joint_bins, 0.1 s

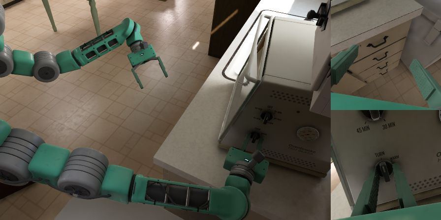R joints 26 33 29 23 116 -83 109, 733 -342 124, 72 69 0, 69 -72 -1, 27. L joints 5 -11 60 59 93 -115 131, 528 89 75, 19 -80 -57, -97 -6 -24, 104. Torso joints 619. Base. Camera 316 -714 752, 22 66 -72, 95 -32 -1

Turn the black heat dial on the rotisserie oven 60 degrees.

128 128 128 128 128 128 128 0 128 128 128 128 128 128 128 255 128 128 128 128
